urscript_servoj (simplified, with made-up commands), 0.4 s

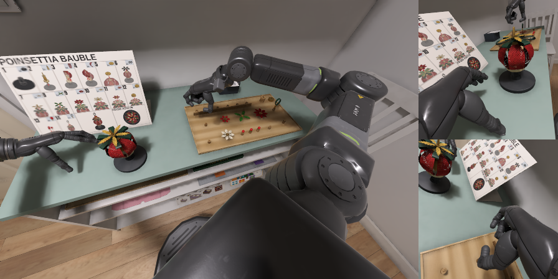R joints 105 88 -95 123 88 -54 14, 420 -323 942, 1 10 -100, 92 39 5, 24, tips 16 20 106, 16 74 107, 7 43 73, -10 40 65, -21 39 59. L joints 67 21 -43 50 106 -86 -49, 562 84 861, -37 -39 -85, -31 91 -29, 96, tips 15 12 123, 21 -106 124, 4 -106 125, -13 -107 122, -28 -104 102. Torso joints 231. Base. Head -43 49. Camera 98 -54 1310, 41 -44 -80, -67 -74 7
right: servoj([1.8350, 1.5433, -1.6532, 2.1454, 1.5433, -0.9447, 0.2471])
right: rq_move(191)
right: set_thumb([0.016, 0.020, 0.106])
right: set_index([0.016, 0.074, 0.107])
right: set_middle([0.007, 0.043, 0.073])
right: set_ring([-0.010, 0.040, 0.065])
right: set_little([-0.021, 0.039, 0.059])
left: servoj([1.1673, 0.3597, -0.7564, 0.8740, 1.8486, -1.4993, -0.8532])
left: rq_move(0)
left: set_thumb([0.015, 0.012, 0.123])
left: set_index([0.021, -0.106, 0.124])
left: set_middle([0.004, -0.106, 0.125])
left: set_ring([-0.013, -0.107, 0.122])
left: set_little([-0.028, -0.104, 0.102])
set_torso([0.231])
set_base([0.000, 0.000, 0.0000])
set_head([-0.7418, 0.8546])

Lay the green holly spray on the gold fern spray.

right: servoj([1.8046, 1.7242, -1.6918, 1.9989, 1.7196, -0.9266, -0.1825])
right: set_index([0.016, 0.075, 0.107])
right: set_middle([0.007, 0.044, 0.074])
right: set_ring([-0.010, 0.040, 0.066])
right: set_little([-0.021, 0.039, 0.060])
left: servoj([1.1720, 0.3646, -0.7545, 0.8874, 1.8494, -1.5006, -0.8417])
set_torso([0.228])
set_base([0.000, 0.000, 0.0001])
